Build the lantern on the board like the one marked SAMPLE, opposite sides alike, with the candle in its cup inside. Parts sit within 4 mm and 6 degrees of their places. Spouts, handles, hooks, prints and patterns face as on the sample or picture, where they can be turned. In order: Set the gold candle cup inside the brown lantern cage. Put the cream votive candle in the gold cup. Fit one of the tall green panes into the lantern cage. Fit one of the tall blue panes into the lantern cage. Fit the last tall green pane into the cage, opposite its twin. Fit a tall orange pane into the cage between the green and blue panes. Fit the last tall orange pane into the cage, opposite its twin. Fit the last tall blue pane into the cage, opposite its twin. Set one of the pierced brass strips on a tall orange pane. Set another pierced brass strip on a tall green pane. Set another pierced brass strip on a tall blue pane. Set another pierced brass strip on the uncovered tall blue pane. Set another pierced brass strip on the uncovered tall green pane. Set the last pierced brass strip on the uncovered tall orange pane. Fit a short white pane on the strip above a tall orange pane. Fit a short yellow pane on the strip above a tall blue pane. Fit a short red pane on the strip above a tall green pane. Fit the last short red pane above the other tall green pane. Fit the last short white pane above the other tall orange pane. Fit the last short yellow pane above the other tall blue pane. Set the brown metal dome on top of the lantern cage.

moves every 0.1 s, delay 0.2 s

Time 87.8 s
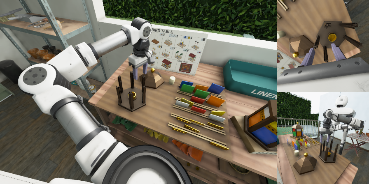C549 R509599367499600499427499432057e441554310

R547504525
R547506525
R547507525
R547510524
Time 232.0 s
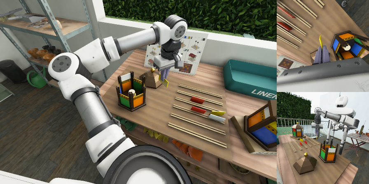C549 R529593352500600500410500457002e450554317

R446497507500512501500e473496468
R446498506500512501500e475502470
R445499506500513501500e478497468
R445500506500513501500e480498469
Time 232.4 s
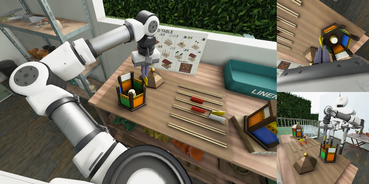C549 R503591355500600500403500476002e434553300

R446501505500512500500e482505473
R450503505500511500500e485503475
R462506504500509501500e492495481
R477507503500506501500e496495488
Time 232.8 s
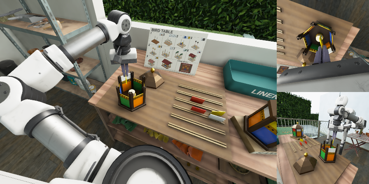C549 R480592358500600499400500494002e426553288

R490505502
R496502501501501500500
R499501500
hold
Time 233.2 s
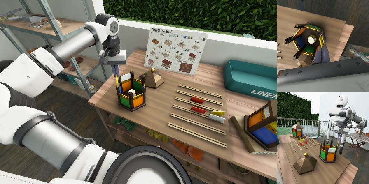C549 R474594358500600500400500500002e425552285

R500500500
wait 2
R500503501499500500500
R500507501
R500509501
R500509500
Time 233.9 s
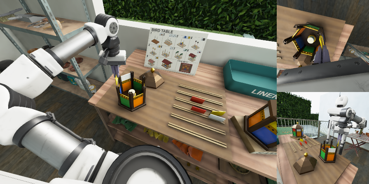C549 R474595359500600499400500500002e425553285

R500510500
R500512500
R500518500
R500523500
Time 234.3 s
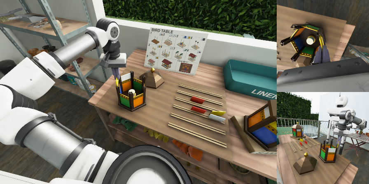C549 R474598359500600499400500500002e424554285

R500519500
R500512500500500500518
R500505500
hold
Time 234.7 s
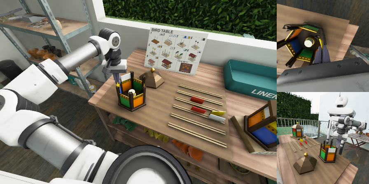C549 R474607359500600499400500500002e423559285

hold
hold
hold
hold
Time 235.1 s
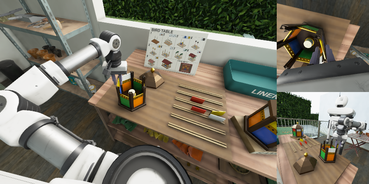C549 R474608359500600499400500500020e423559285

hold
R500492500
R503484500
R516480497500496500500
R531481493500491500500
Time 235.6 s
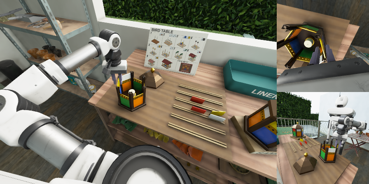C549 R474605359500600499400500500020e423558285

R543487491500488500500
R549495489500485500500
R552499488500484500500e517483519
R553500488500484500500e520482521
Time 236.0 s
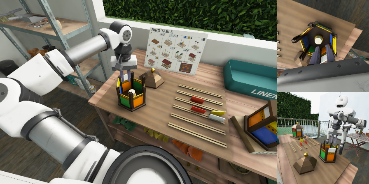C549 R491599355499600499401499483020e428551291

R553500489500484499500e522487524
R552500489500483499500e521501529
R552500488500483499500e524502530
R552501488500484499500e528497529
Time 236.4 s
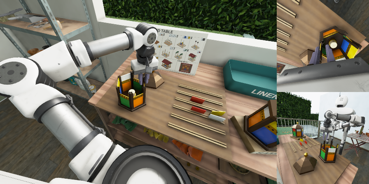C549 R510599350499600499407499463020e435546298

R553502488500484500500e531502532
R553503488500484500500e533502531
R552505489500484499500e535498527
R551505489500483499500e538504528
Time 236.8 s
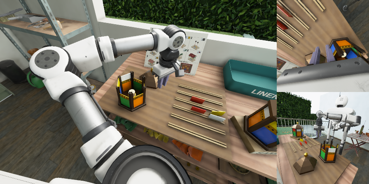C549 R533599345499600500419499441020e447546312

R552507488500483499500e541507528
R552510488500484500500
R550513489500484500500
R549515489500484500500e544513521
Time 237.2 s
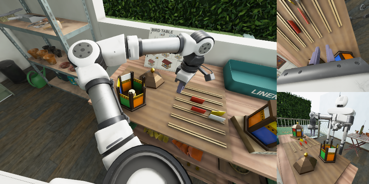C549 R555602340500600499436499423020e464548324

R547520490500484499500e543520520
R544527491500486499500
R536534492501492499500
R527539493
